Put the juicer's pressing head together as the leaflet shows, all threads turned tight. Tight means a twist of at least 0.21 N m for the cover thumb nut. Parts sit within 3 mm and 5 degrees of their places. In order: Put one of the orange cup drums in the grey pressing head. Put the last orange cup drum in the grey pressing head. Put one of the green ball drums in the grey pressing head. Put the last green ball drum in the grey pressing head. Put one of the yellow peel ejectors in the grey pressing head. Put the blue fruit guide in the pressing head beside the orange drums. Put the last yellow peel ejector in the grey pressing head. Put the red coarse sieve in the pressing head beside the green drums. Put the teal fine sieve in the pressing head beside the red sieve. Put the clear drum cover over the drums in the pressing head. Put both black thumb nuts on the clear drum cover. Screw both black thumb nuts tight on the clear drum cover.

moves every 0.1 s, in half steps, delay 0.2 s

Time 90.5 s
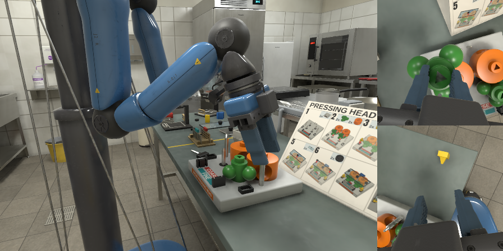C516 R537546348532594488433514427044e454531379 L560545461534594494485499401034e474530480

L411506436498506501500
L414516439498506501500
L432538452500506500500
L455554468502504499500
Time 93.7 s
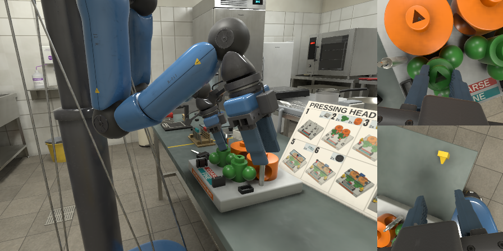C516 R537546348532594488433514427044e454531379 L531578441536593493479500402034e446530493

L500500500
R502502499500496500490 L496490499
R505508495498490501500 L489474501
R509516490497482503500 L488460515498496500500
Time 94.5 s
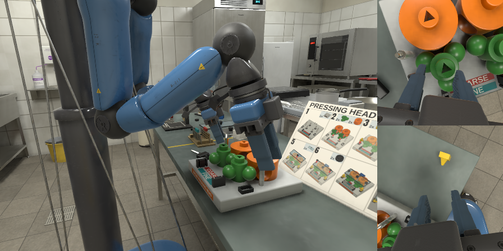C516 R539549346531595491443511419034e456531378 L529570446536593493484499401044e443529494

R517532482496464507500 L505472586495464503500
R517532482497466505500 L505472586497464503500
R517532482497466505500 L507474586498466501500
R517530482497464505500 L507474586496466501500
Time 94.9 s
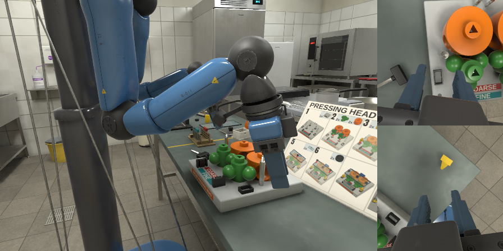C516 R543557342527596495466505406034e461531376 L529563464535594498509494401044e436528492

R517532482497464503500 L504474588496464501500
R517532482497464503500 L506472588498464500500
R517532484497464503500 L507472586498464500500
R517530482497464503500 L507472586496464499500
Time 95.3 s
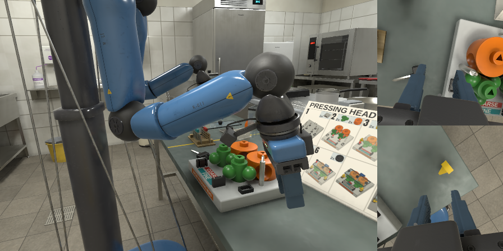C516 R547564338525597500493502400034e465531374 L530557483533594503534491407044e435528485

R517530482497466503500 L506472588496466499500
R517530484498468501500 L505474584499468498500
R514528485498470501500 L506476574499470498500
R511520488498476500500 L506482559498476500500
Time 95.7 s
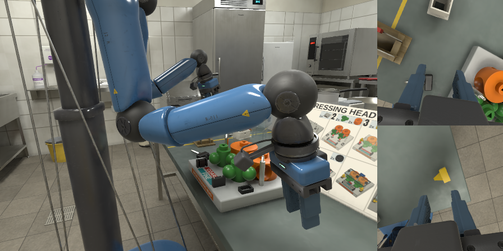C516 R551571334521598505520501402034e471531371 L531551502532594509558488419044e442530479

R506512491500482500500 L504488542500484500500
R503506495500490500500 L500492523500490498500
L500496508
hold
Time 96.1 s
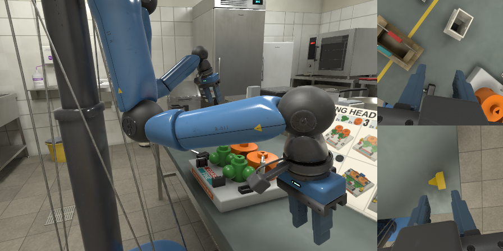C516 R553576332519598508538500408034e474530368 L532547515531594513571486431044e450531480

R500500500
hold
R502508500
R503522503
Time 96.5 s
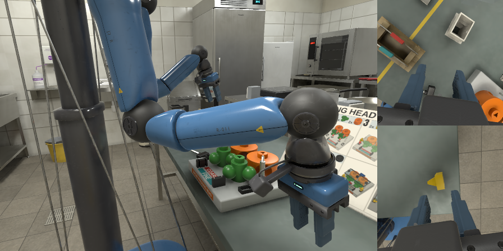C516 R553576331519598508540500408034e475530368 L532546516532594514572485432044e450531480

R507538504
R511554505
R511558505500498500500
R509550504
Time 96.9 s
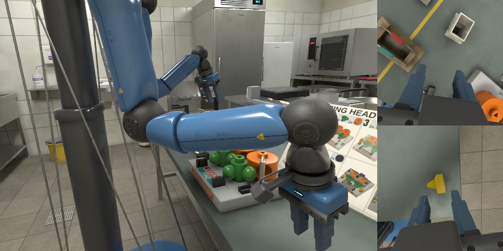C516 R555583332519598508540500408034e475530368 L532546516532594514572485432044e450531480

R507536504
R505528503
R504518501
hold
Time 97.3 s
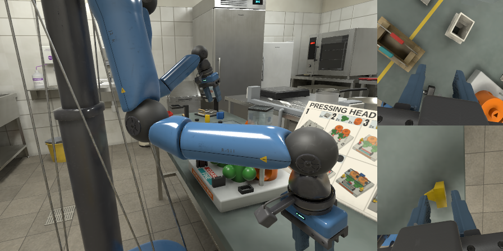C516 R557593333519598508540500409034e477530367 L532546516532594514572485432044e450531480

R500500500
R500500500500500500474
hold
hold
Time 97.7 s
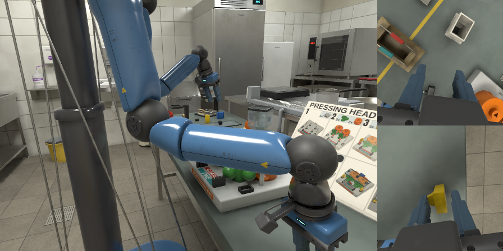C516 R557595333519598508540500408034e477530367 L532546516532594514572485432044e450531480

hold
hold
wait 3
R500480502
R498460508498502500500
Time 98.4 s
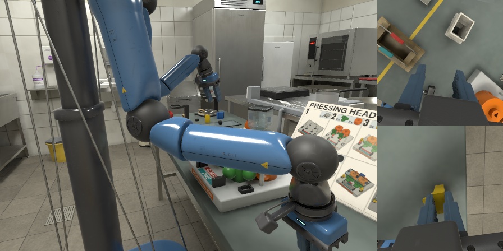C516 R557595333519598508540500408015e477530367 L532546516532594514572485432044e450531480

R493444529493502496500
R486436554490504491500
R482438572488506489500
R481444584490506489500
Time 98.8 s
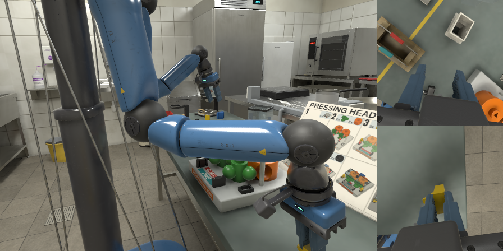C516 R556586337521598504539496408015e470531372 L532546516532594514572486432044e450531480

R476458593496504491500
R475474597501504494500
R474488601506504500500
R473500605510502502500
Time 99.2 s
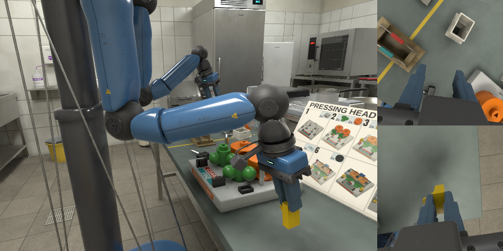C516 R551575356529596498535487407015e457531377 L532546516532594514572485432044e450531480

R473508605511502505500
R471512604511502507500
R472512594508502510500
R475514580506502510500
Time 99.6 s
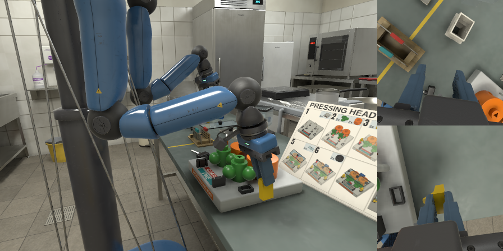C516 R546575379526596502532494406015e451531375 L532546516532594514572485432044e450531480

R483512560506502508500
R488510538505502505500
R496504517
hold
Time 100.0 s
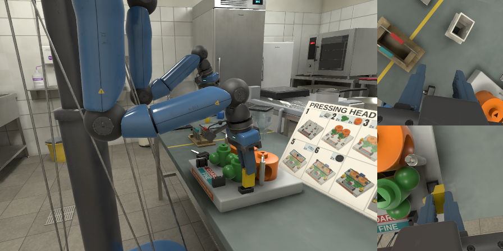C516 R541577394521598506531499405015e451531373 L532546516532594514572485432044e450531480

R500500500
hold
R500502500500500502500
R502510500
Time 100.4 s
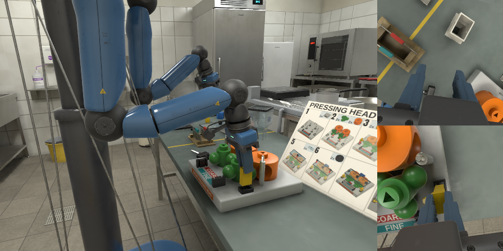C516 R541578395520598506531500405015e452531373 L532546516532594514572485432044e450531480

R502518500498498500500
R502520500
R500518502500500500500
R500518502
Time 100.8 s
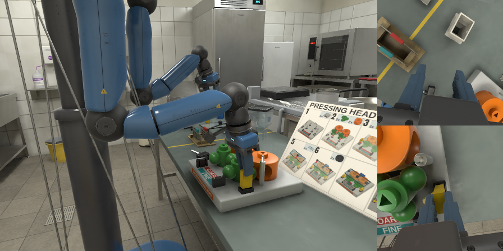C516 R541581396520598506531499405015e452531373 L532546516532594514572485432044e450531480

R500516500
R500510500
hold
hold
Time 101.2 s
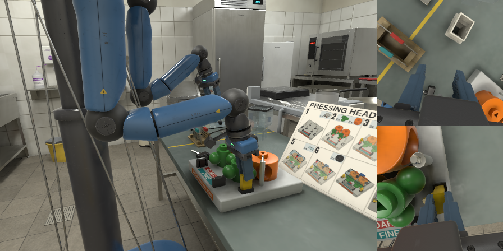C516 R541584396520598506531499405015e452531373 L532546516532594514572485432044e450531480

hold
R500504500500500502511
hold
hold
hold
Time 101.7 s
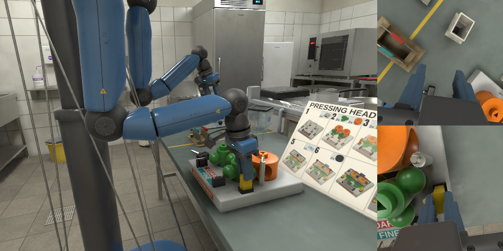C516 R541584396520598506531499405015e452531373 L532546516532594514572485432044e450531480

hold
hold
R498490500
R494472499
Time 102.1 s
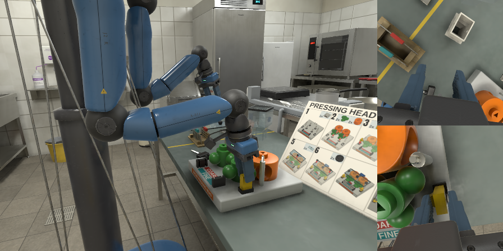C516 R541584396519598506531499405026e452531373 L532546516532594514572485432044e450531480

R491454485500504498500
R489438462499514498500
R491434438497522497500
R495438420497528495500
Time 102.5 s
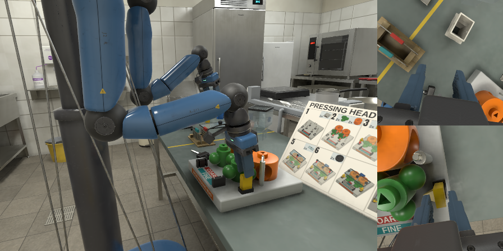C516 R540577393520598505529499404026e450531373 L532546516532594514572485432044e450531480

R496442410498532493500
R495444408498534493500
R495444408498534491500
R497444408498534491500
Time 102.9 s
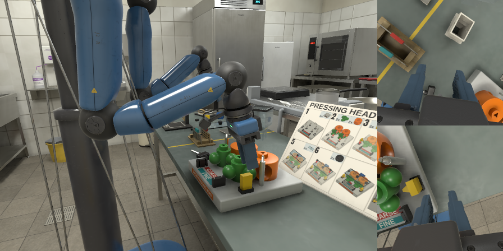C516 R538565378524597500510497401026e448530375 L532546516532594514572485432044e450531480

R497446413498532491500
R497452421498528491500
R497462437500522494500
R501472457499516496500
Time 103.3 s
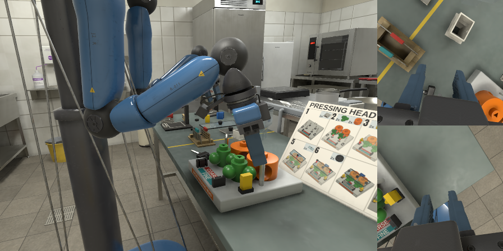C516 R537551357530595492483497402026e450531379 L532546516532594514572485432044e450531480

R500484475499510498500
R501494490
hold
R500500500
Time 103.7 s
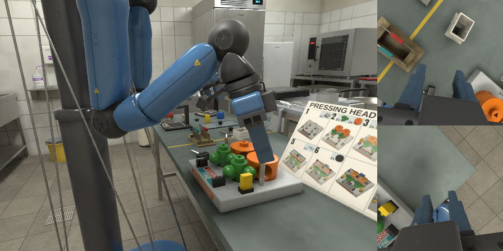C516 R537546348532594488472498404026e453531379 L532546516532594514572485432044e450531480

hold
B499501500
B498505499
B497510497
B496514495
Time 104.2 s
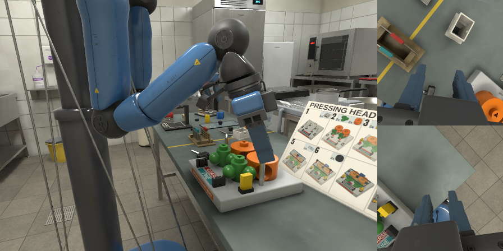C516 R537546348532594488472497404026e453531380 L532546516532594514572486432044e450531481

B494519493
B493523492
B492527491
B490531489
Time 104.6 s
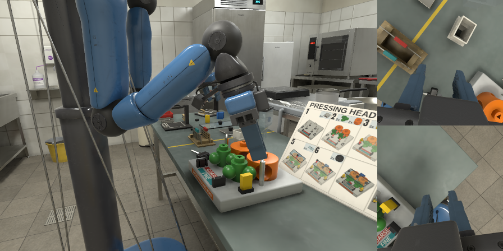C516 R533546354532594488471497404026e449531387 L531546521532594513571486431044e448531488

B489535488
B488538487
B488541486
B487544485
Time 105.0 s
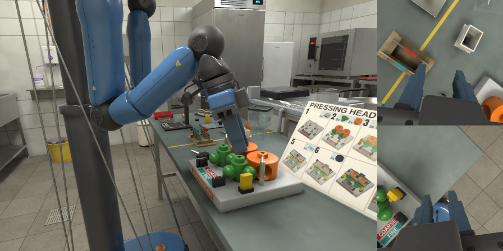C516 R526546365531594487467498405026e443531402 L529546532532594512569486429044e445531503

B486546484
B485547483
B485549483
B485550483
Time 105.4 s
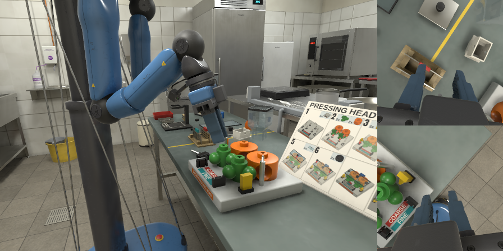C516 R516546380531594485463497407026e435531422 L528546548533594510565485425044e442531523

B485550483
B485550483
B485550483
B486549483
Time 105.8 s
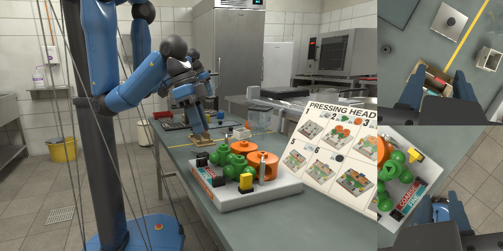C516 R506546398530594484458497409026e427531444 L527546565534594509561485422044e440531544

B486547483
B486545484
B487543485
B488541486
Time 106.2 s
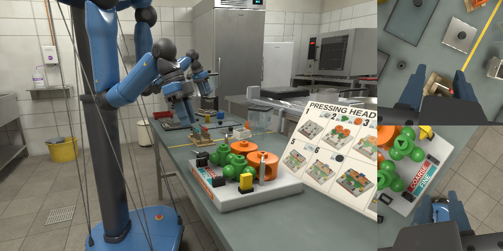C516 R497546417529594482453497412026e421531466 L527546582534594507557485419044e439531565

B488537487
B489534488
B491530490
B492527491
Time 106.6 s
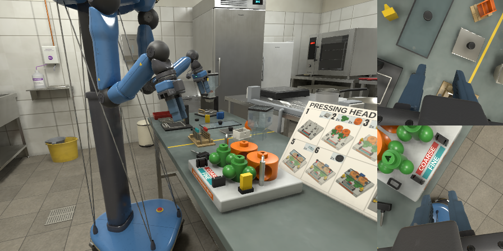C516 R492546430528594481450497413026e418531480 L527546594534594506554485417044e439531578

B493522492
B494518494
B496513496
B497508497
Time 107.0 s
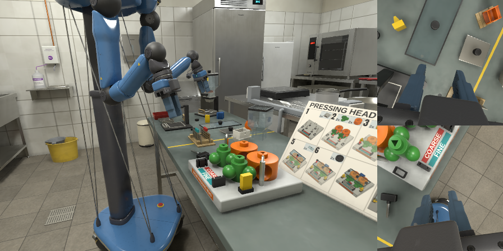C516 R487546441528594480447497415026e415531494 L528546604534594504551485415044e439531592

B499504498
hold
hold
hold
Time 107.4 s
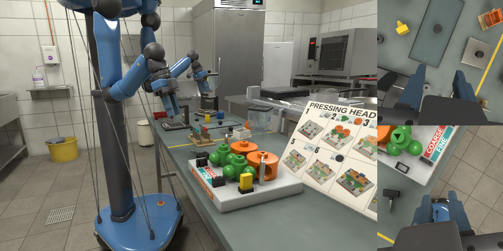C516 R486546444527594480447497415026e415531497 L528546607534594504550485415044e440531594

hold
hold
hold
E488501
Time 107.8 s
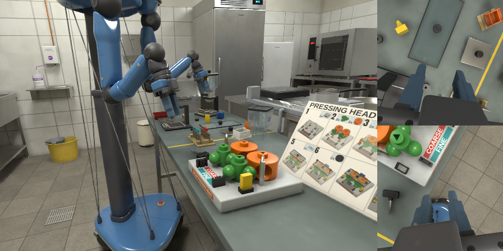C516 R487546444527594480447497415026e415531496 L528546606534594504550485415044e440531594

E467502
E450503
E452502
hold
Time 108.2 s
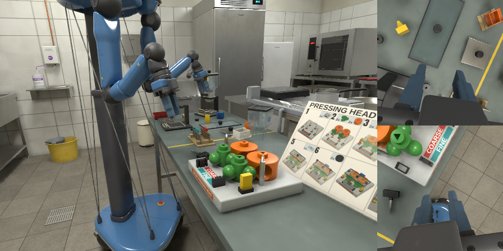C516 R486546444527594480447497415026e415531496 L528546606534594504550485415044e440531594

hold
hold
hold
hold
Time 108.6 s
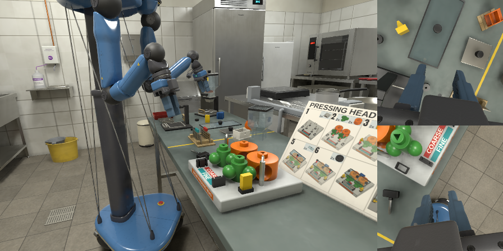C516 R486546444527594480447497415026e415531496 L528546606534594504550485415044e440531594

hold
hold
L504504509498494500530
L511508520496488501500
L518514531494478501500
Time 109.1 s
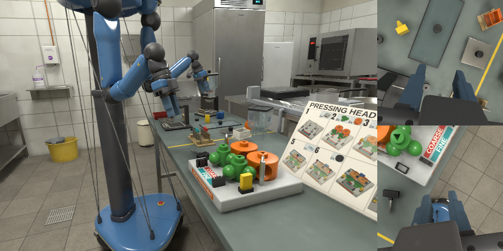C516 R486546444527594480447497415026e415531496 L529546607534594504552485416044e440531594

L522518540492472502500
L526520547492468502500
L527522549492466502500
L526522547492466502500
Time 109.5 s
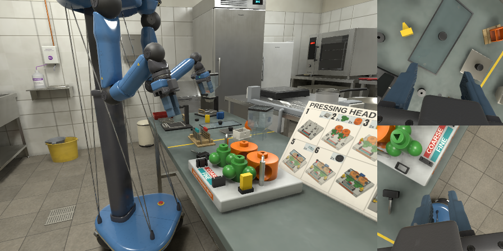C516 R486546444527594480447497415026e415531496 L534550615532595506568482429074e446531595

L526524547490466502500
L526524545491466504500
L524526546491468506500
L523526544491468506500
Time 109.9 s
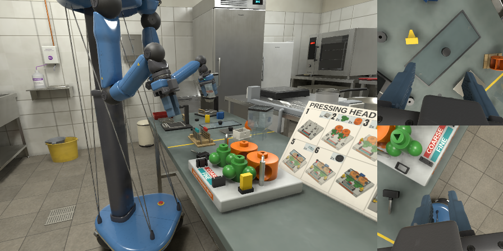C516 R486546444527594480447497415026e415531496 L539556626528596507584479450074e454531597

L523526544489466507500
L523526544489466507500
L523528542491468506500
L523528542492468508500
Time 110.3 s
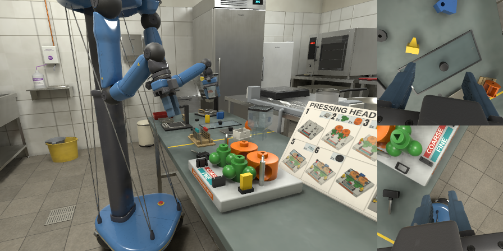C516 R486546444527594480447497415026e415531496 L544561634522597505594481472074e461531601

L523526544492466508500
L523526544494466508500
L523526544494468508500
L523526544494468508500
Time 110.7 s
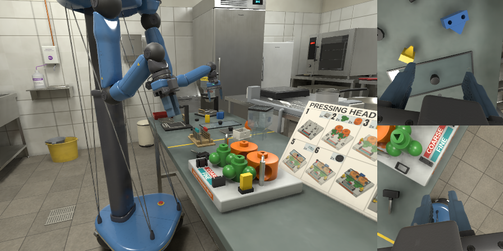C516 R486546444527594480447497415026e415531496 L549567644514599503599486498074e470528606

L523526542496466507500
L523526542496466509500
L523526542496468509500
L522524538498470507500
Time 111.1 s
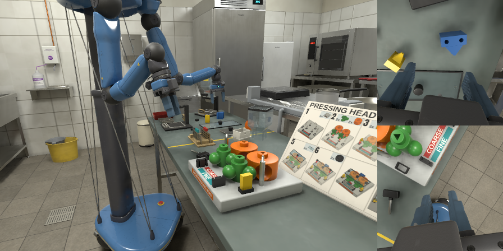C516 R486546444527594480447497415026e415531496 L554574653507600501597493524074e480524613

L519520532498474507500
L512512524499482504500
L508506516500488502500
hold
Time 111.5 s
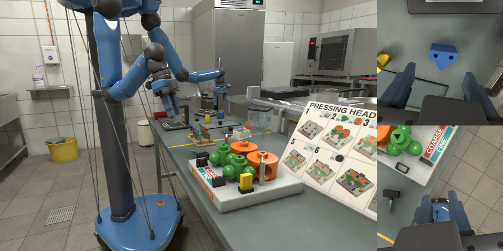C516 R487546444527594480447497415026e415531496 L559579662501600500589500545074e490517621

L500500502
L500500498500500500500
hold
L500502500
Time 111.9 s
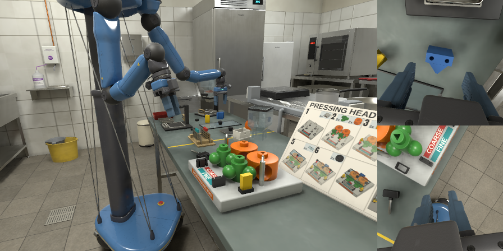C516 R486546444527594480447497415026e415531496 L560579663500600500588500547074e491517621

L500516500
L500532498
L500548498
L500558498
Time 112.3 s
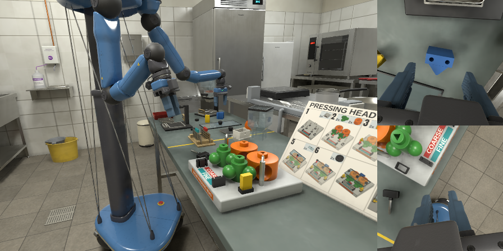C516 R486546444527594480447497415026e415531496 L560583662500600500588500547074e492516621

L500554498
L500546500
L500534500
L500524498
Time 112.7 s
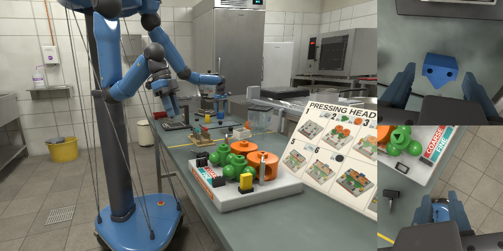C516 R487546444527594480447497415026e415531496 L560595662500600500588500547074e494515623

L500512500
hold
hold
L500498498500500500473
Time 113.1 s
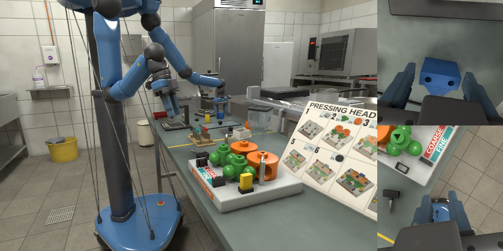C516 R486546444527594480447497415026e415531496 L560598662500600500588500547074e495514623

hold
L500500500
hold
hold
hold
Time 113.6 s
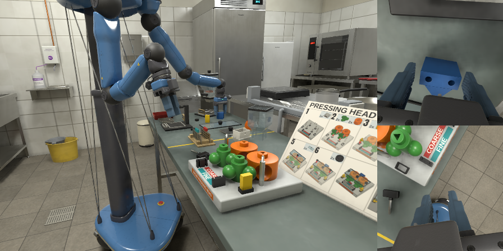C516 R486546444527594480447497415026e415531496 L560598662500600500588500547063e495514623

hold
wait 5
L499480496
L498462490501502498500
L490456468502512493500
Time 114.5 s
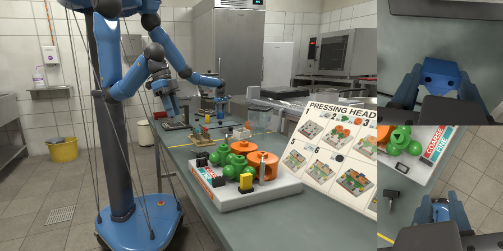C516 R486546444527594480447497415026e415531496 L560598662500600500588500547055e494515623

L477458440503520489500
L469462419504526484500
L467464409506530482500
L466464406508532482500
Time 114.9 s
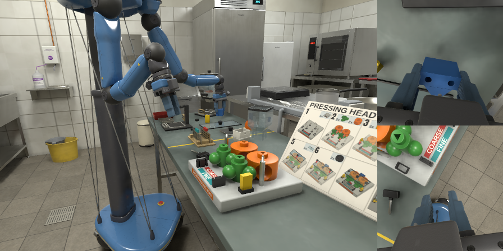C516 R487546444527594480447497415026e415531496 L557589653507600502592493538055e480524612

L466466406510532481500
L466464407510530483500
L467458409509530485500
L467452409507532488500
